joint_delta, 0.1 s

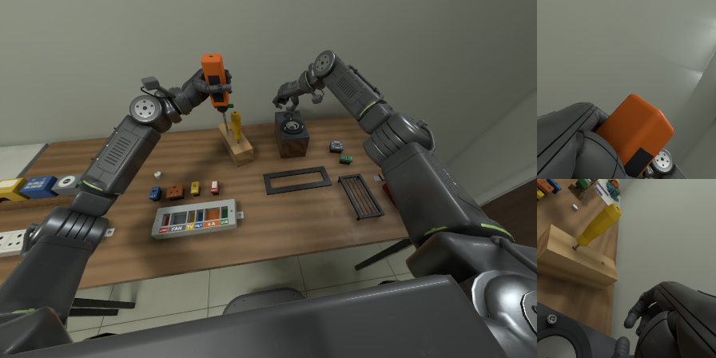R joints 79 24 -60 43 97 -64 -63, 716 -159 147, 24 7 -97, 36 92 15, 5, tips 15 27 89, 16 52 91, 5 37 62, -8 34 55, -18 33 50. L joints 54 31 -42 89 125 -28 22, 594 13 318, -20 -98 6, -96 18 -21, 26, tips 20 -3 104, 17 -44 99, 4 -38 92, -9 -37 91, -24 -43 90. Torso joints 661. Base. Camera 129 -11 522, 59 -9 -80, -15 -99 0

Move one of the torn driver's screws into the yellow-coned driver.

R498517491520483485412504t500498501i499503501m500500500r500500500l500500500 L502501498501499500502485t493493501i500515492m502510490r502511490l507509495
